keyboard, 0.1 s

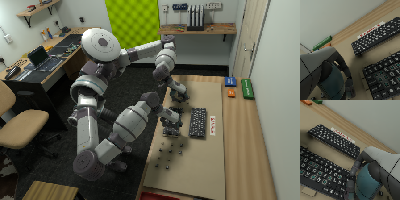R 26 917 789, -5 100 2, 94 5 -33, 5, tips 24 40 134, 26 76 136, 9 54 92. L 102 922 1030, 0 100 0, -99 0 14, 1, tips 24 -43 134, 27 -72 136, 9 -56 79. Camera 964, -7 65 76, 99 11 0

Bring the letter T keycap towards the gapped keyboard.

R> a2 s21 L> a3 s13 x1
